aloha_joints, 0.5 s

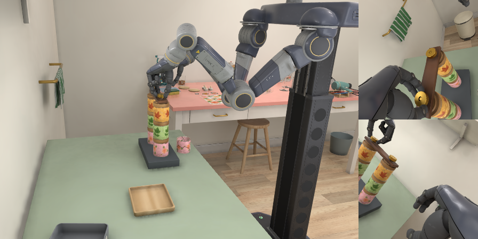R joints -12 22 55 119 39 -100 -50, 465 -269 1045, 39 18 -90, 83 36 43, 40, tips 15 19 124, 24 74 125, 6 74 125, -10 40 66, -22 39 59. L joints -17 55 17 77 13 -105 -42, 581 56 1073, 0 1 -100, -60 80 0, 21, tips 14 -28 124, 23 -65 125, 6 -64 125, -10 -40 58, -21 -40 53. Torso joints 642. Base. Camera 837 1118 1344, -28 -91 -32, -96 28 3
[-0.304, 0.965, 0.292, 1.343, 0.232, -1.830, -0.738, 0.22, 0.014, -0.028, 0.124, 0.023, -0.065, 0.125, 0.006, -0.064, 0.125, -0.010, -0.040, 0.058, -0.021, -0.040, 0.053, -0.209, 0.380, 0.954, 2.073, 0.688, -1.738, -0.879, 0.42, 0.015, 0.019, 0.124, 0.024, 0.074, 0.125, 0.006, 0.074, 0.125, -0.010, 0.040, 0.066, -0.022, 0.039, 0.059, 0.642, 0.000, 0.000, 0.000]

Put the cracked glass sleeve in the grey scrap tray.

[-0.140, 1.220, 0.142, 0.784, 0.567, -2.026, -1.460, 0.08, 0.014, -0.031, 0.124, 0.023, -0.064, 0.125, 0.006, -0.063, 0.125, -0.010, -0.041, 0.058, -0.021, -0.040, 0.052, -0.209, 0.379, 0.955, 2.077, 0.690, -1.741, -0.878, 0.42, 0.015, 0.019, 0.124, 0.024, 0.074, 0.125, 0.006, 0.074, 0.125, -0.010, 0.040, 0.066, -0.021, 0.039, 0.059, 0.642, 0.000, 0.000, 0.000]
